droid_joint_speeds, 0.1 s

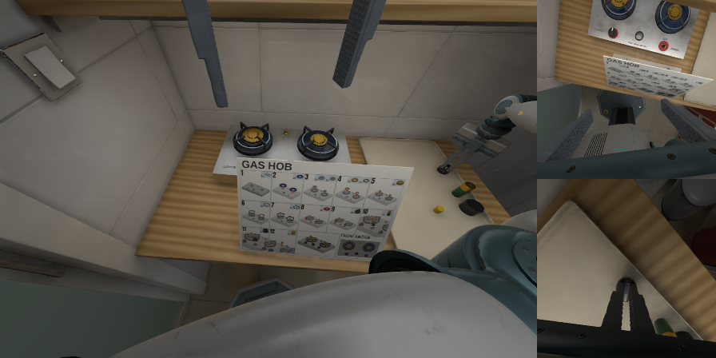R joints 79 89 -96 63 -83 76 -136, 383 -851 31, 0 0 -100, -95 -32 0, 11. L joints 130 2 -69 99 -46 100 -71, 309 -95 495, -1 -1 -100, 0 -100 1, 128. Torso joints 669. Base. Camera 125 -24 585, 58 -16 -80, -27 -96 0

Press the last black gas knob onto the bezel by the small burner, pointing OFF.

[0.04, 0.02, 0.04, 0.02, -0.04, 0.07, 0.02, 1.00, 0.00, 0.00, 0.00, 0.00, 0.00, 0.00, 0.00, 0.00, 0.000, 0.000, 0.000, 0.00]
